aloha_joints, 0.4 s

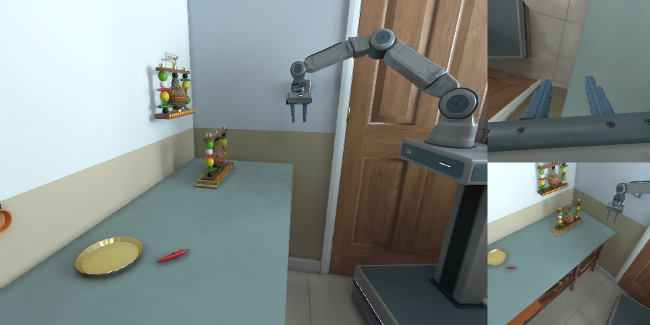R joints 44 48 34 73 -12 71 70, 613 -214 292, -3 24 -97, 100 9 0, 42. Torso joints 592. Base. Camera 909 969 434, -3 -96 -28, -100 3 1
[0.775, 0.836, 0.590, 1.267, -0.217, 1.247, 1.229, 0.38, 0.592, 0.000, 0.000, 0.000]

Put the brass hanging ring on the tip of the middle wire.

[0.775, 0.839, 0.589, 1.262, -0.217, 1.251, 1.227, 0.38, 0.592, 0.098, -0.002, -0.052]
